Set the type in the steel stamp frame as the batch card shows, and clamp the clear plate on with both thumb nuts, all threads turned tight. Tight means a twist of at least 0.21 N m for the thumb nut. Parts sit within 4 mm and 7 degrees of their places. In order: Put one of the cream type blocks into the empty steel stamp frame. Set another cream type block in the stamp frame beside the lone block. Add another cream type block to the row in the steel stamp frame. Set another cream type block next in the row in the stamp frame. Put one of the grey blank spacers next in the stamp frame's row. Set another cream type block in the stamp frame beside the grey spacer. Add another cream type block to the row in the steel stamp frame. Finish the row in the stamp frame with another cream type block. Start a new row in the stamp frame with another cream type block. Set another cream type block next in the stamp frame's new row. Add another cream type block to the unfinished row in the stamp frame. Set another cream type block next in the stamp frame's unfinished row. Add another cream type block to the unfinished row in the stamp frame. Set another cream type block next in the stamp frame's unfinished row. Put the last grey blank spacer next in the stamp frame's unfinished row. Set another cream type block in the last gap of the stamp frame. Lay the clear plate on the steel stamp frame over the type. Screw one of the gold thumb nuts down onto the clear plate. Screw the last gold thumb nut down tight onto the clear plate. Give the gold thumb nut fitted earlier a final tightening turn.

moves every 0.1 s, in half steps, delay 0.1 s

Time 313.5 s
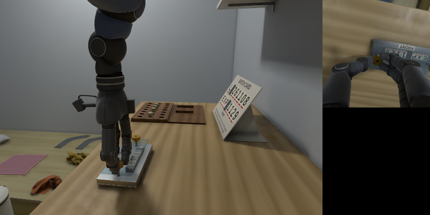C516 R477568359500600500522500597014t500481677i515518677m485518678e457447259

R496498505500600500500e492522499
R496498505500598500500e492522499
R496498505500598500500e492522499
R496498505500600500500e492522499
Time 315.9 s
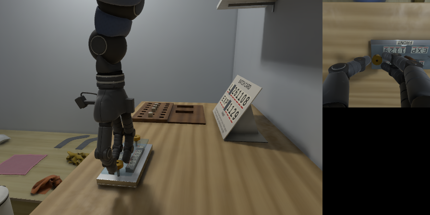C516 R477568359499600500502500600026t500475677i515523678m485523678e467428265

R501498503500400500500i500501500
R501498503500398500500e514484512
R500496504500400500500
R500498504500400500500
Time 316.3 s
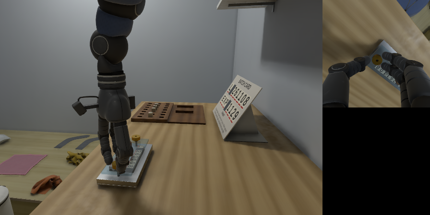C516 R478567360499600500435500576027t500475677i515524678m485524678e470423268

R500498504501398498500e511486511
R500498504503398499500e505494504
R498498504502400501500e508494507
R497496503500400500500e514488514
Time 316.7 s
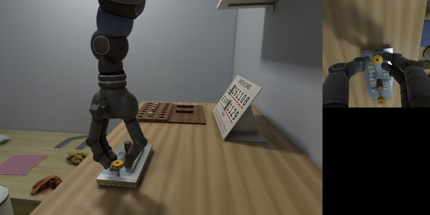C516 R478568360500600500401500512027t500475677i515524678m485524678e472420270

R497498503500400500500e515484517
R498498504500400500500e512484513
R498498506500400500500e512486513
R497498503501398498500e510488513
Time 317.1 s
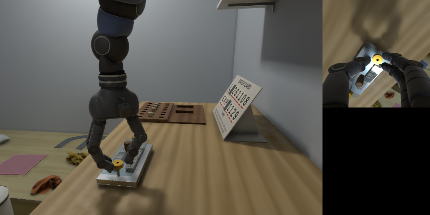C516 R478568361500600500418500443027t500475677i515524678m485524678e475416273

R495498502501398498500
R495496502500400500500e510486513
R495496502500400500500e510486513
R495498502500400500500e507490509
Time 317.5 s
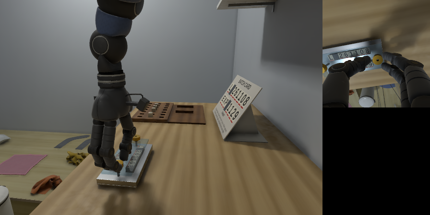C516 R477568361500600500478500402027t500475677i515524678m485524678e477413276

R496498500500400500500
R496500500500400500500e507488509
R496500500500400500500
R496502500500404500500e510490513
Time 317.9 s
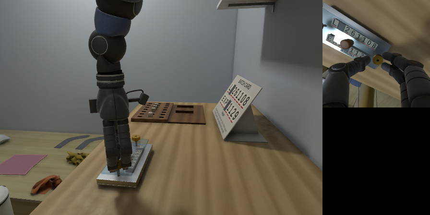C516 R477568361500600500549500413027t500475677i515524678m485524678e479409279

R496500498500420500500
R498500499502440501500e502496505
R498498499500466500500
R497498501500488500500
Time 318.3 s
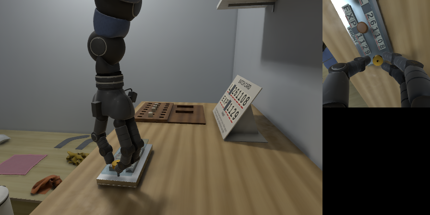C516 R476569361500600500587500450027t500475677i515524678m485524678e480408280

R497498501500498500500
R499498502
Rt500505499i500498500m500497500
Rt500506499i500496500m500495500
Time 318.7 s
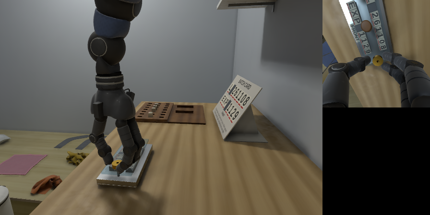C516 R476568361500600500588500452026t500475677i515524678m485524678e480408280

R500498500500502500500t500506500
Rt500505500i500496500m500500499
R497498501500502500500t500499500i500496500m500501499
R497498501500502500500i500496501m500501500
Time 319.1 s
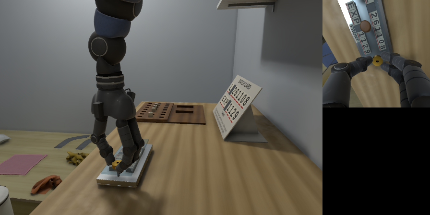C516 R476568361500600500587500451019t500480677i515520678m485523678e480407280

R499498502500504500500t500503499i500499500m500498500
R499498502500514500500t500507498i500497499m500495499e499508497
R497498501498530499500t500508498
R499498502498558499500e497514492
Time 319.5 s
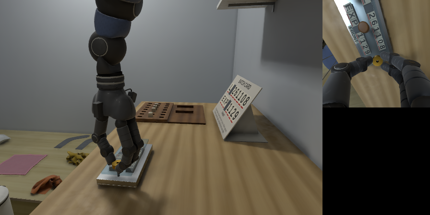C516 R477568361500600500581500442017t500481676i515519678m485522678e479408280

R501498503500584500500i500497498m500496499
R501498503500596500500t500507498i500496498m500495499e494518489
R501498503500598500500t500508497i500495498m500494498e494518489
R501498503498598499500t500509497i500494498m500493498e497516492
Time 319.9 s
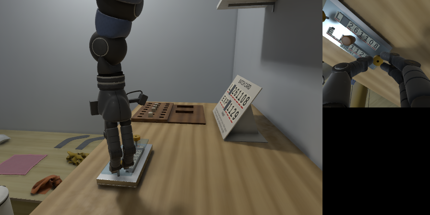C516 R477569361500600500529500404016t500482676i515519678m485522678e478411277

R500498500498598499500e495518491
R500498500498598499500e495518491
R500496500500598500500e493518491
R500498500500598500500e493518491
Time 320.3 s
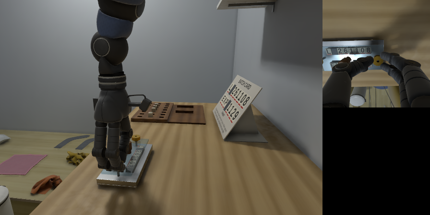C516 R478569361500600500459500409015t500482676i515519678m485521678e476415275

R500498500500598500500e490522487
R498496499498598499500
R498498499498598499500e493522491
R497498501500600500500
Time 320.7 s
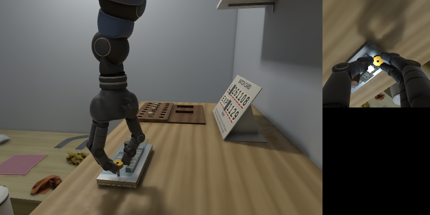C516 R478569360500600499409500458015t500482676i515519678m485521678e474418273

R498496499500602500500e488520487
R498498499500602500500e490522487
R497498501500604500500e488524487
R497498501500604500500e489520489
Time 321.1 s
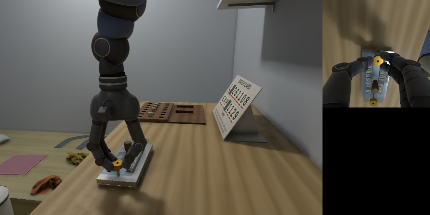C516 R478569360500600500405500531015t500482676i515519678m485520678e471422269

R497498503498602499500e493526491
R497498503498598499500
R497498503500596500500e490522494
R497498503500598500500e488522487
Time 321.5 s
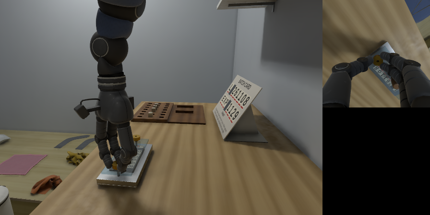C516 R478569359500600500449500586015t500482677i515518677m485520678e469426267

R497496503500598500500e487524488
R497498503500598500500e489524491
R498498506500598500500e489524489
R498496506500598500500e491524496
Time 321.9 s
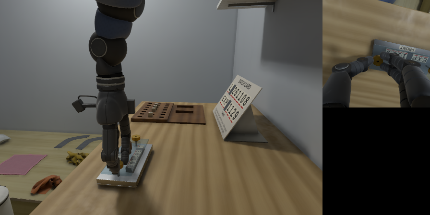C516 R477569359500600500519500598015t500482677i515518678m485520678e466430264

R498498506498598499500e495522496
R498498506498598499500e494522493
R500498506500598500500
R500498504500598500500e491524496
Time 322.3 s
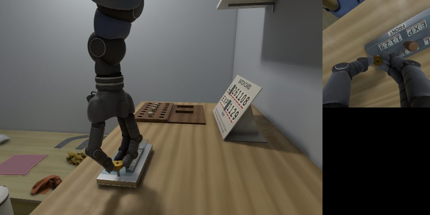C516 R476569360500600500579500562015t500482677i515518677m485520678e464434263

R500496504500598500500t500510496i500495499
R500498504498584499500e493524495
R500498504498564499500
R501498503500540500500
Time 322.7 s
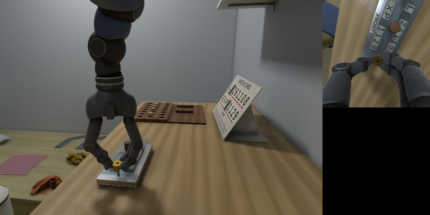C516 R476569360499600500600501506015t500482676i515518678m485520678e462438262

R501498503501518498500
hold
hold
Rt500507498i500497499m500496499
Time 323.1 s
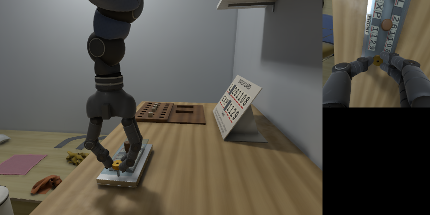C516 R476569360500600501600500498015t500482677i515518678m485520678e462439262

R500498500500494500500t500502500i500499500m500499500
R500496500500482500500t500499500i500501500m500501500
R500496500498464499500t500498500i500502500m500502500e507496505
R500496500498438499500t500497500i500504500m500504500
R500496500500416500500t500497500m500504500e509486506
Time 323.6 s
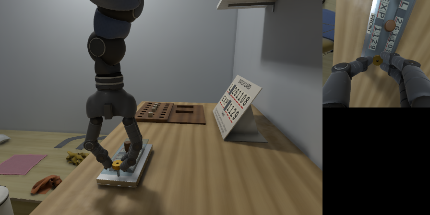C516 R476568360500600500599500516020t500479677i515520678m485522678e463437262

R500494500500406500500t500498499i500503500e509482506
R500494500500404500500m500500499e509484506
R500496500500402500500t500498499m500499500e509484506
R500498500500400500500t500498500
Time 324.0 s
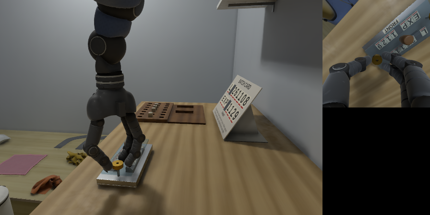C516 R477568360500600500566500575025t500476676i515523678m485524677e465433263

R500498500500400500500e510482506
R502498501500400500500
R501498503500400500500e512484507
R501496503500400500500e511486509
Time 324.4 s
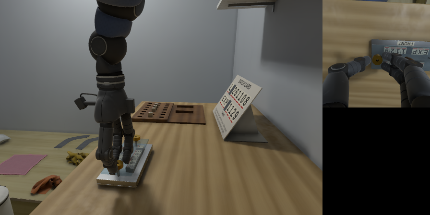C516 R477568359500600500499500600026t500475676i515524678m485524678e467428266

R501498503500400500500
R501498503500400500500e514482512
R501496503500398500500
R500498504500400500500
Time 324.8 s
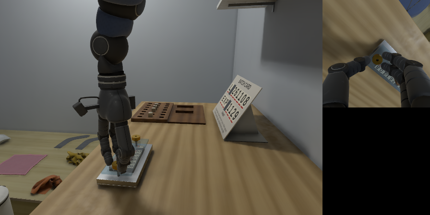C516 R478568360500600500433500574026t500475676i515524678m485524678e470424268

R500498504500400500500e513490512
R500498504500400500500
R498498504502400501500e508492507
R497498503500398500500e509490510
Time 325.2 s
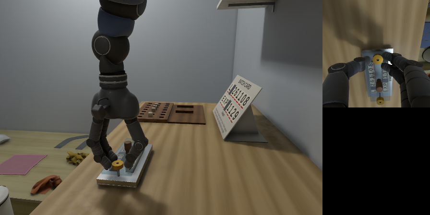C516 R478568360500600499400500509026t500475676i515524678m485524678e473420271

R496496505500398500500
R496496505500400500500e515482517
R496498505500400500500e509486510
R497500503500400500500
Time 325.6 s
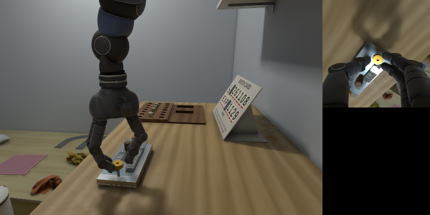C516 R478568361500600499420499440026t500475676i515524678m485524678e475417274

R497498503502400501500e510484513
R497496503502400501500e507486509
R495498502500400500500e506492507
R495498502500400500500
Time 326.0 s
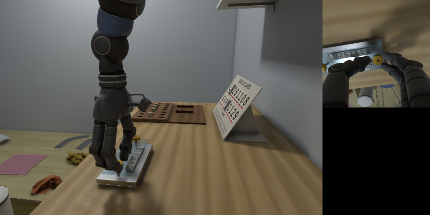C516 R477568361500600500481500402026t500475676i515524678m485524678e477413276

R496498500500400500500e507486509
R496498500500400500500
R496500500502402501500e508488512
R496500500502406501500e504490506
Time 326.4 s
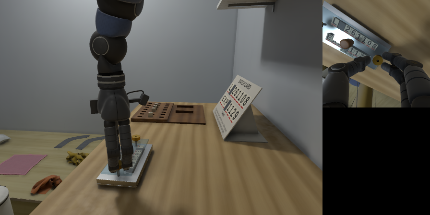C516 R477568361500600500551500414026t500475676i515524678m485524678e479410279

R496502498500422500500
R496500498500442500500e504498506
R498498499500468500500
hold
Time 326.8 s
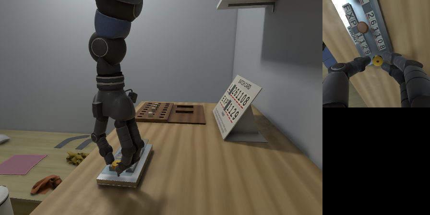C516 R477569361500600500587500451026t500475676i515524678m485524678e479409280

hold
hold
Rt500505500i500494500m500495500
hold
R497498501500502500500t500505500
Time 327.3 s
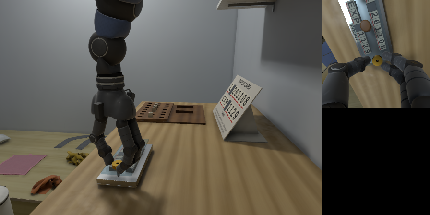C516 R477569361500600500588500452023t500477677i515522678m485522678e479409280

Rt500501500i500499500m500499500
R497498501500502500500t500503499i500497499m500497499
R499498502500506500500t500507497i500494497m500494498
R499498502500516500500t500510496i500492497m500492497
